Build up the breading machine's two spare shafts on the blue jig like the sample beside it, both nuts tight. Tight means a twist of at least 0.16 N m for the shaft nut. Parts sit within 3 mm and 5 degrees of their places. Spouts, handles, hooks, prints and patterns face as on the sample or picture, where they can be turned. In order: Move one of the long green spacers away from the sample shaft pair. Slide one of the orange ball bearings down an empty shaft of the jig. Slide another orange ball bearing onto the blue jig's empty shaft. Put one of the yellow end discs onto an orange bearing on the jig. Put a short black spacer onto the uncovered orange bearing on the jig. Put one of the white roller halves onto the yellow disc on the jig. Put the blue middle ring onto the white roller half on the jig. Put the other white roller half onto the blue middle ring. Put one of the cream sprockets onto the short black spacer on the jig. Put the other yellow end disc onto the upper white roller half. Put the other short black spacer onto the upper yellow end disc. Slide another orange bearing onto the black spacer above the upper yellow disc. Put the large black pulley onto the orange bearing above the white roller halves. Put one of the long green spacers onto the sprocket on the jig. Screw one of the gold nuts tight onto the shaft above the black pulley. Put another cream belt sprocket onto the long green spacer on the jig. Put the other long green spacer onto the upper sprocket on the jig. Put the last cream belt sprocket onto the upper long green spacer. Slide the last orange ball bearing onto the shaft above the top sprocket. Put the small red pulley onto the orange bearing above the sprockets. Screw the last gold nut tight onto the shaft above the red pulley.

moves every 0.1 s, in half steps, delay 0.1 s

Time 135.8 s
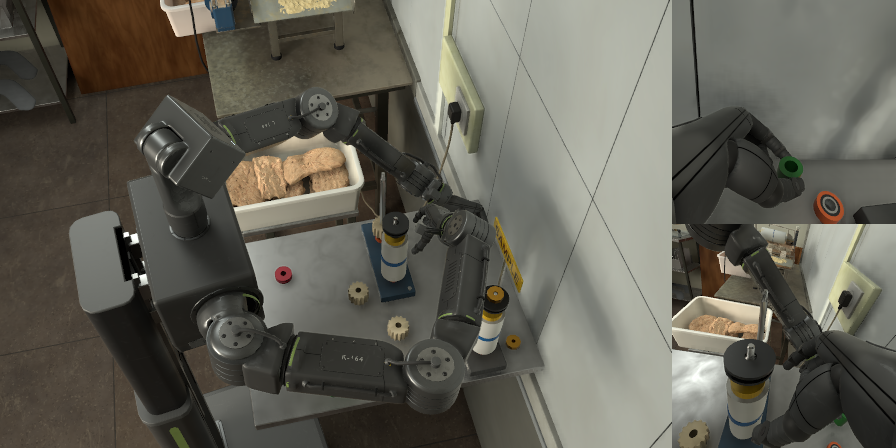C555 R528822460458591502503500600044t512500604i513578606m505536559r492534553l482533547e524778367 L563855491527559424406500467009t512477604i513447605m506463559r492466553l482467547e470790530

R470562395502462473500l500500501 L430378491500506500500r500500498
R448564394502462475500r500500502l500500501 L426370496500510500500t502486496m500500497r500500498l500500498
R437566396503462477500m500500501l500500501 L427368498500514500500
R431570400503462477500l500500501 L429368504498516499500m500500498r500500498l500500498
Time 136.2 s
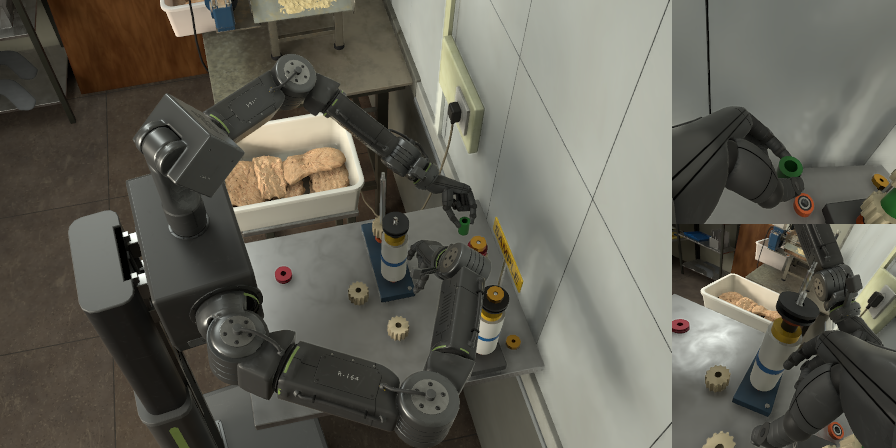C555 R522831445470595496485499599045t512500604i513578606m505537562r492534555l482533548e519782353 L553836491524559423404501470009t513477604i513447605m506463556r492466551l482467545e459777542

R429574404505462478500l501500502 L432370509497518501500
R428576408506462479500e462518430 L427372514499520502500m500500498r500500498l500499498e461338490
R427580410506462479500l500500501 L421374518499522502500e445358492
R429580410508462480500l500500501 L407386522501524503500e418402510
